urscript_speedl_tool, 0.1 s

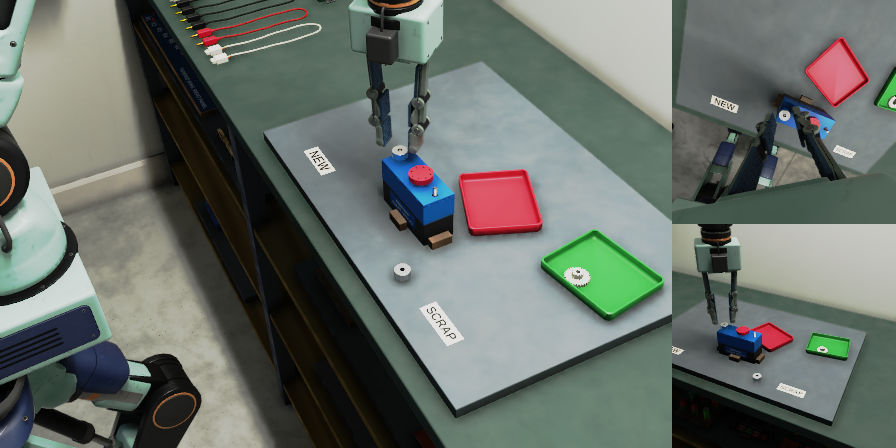R 35 633 872, 0 100 0, 90 0 -44, 31. Base. Camera 761, -5 67 74, 100 7 0

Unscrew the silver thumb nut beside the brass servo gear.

speedl(in_tool([-0.013, 0.006, 0.021, 0.00, 0.00, 0.00]), a=5)
rq_move(198)
set_base([0.000, 0.000, 0.00])
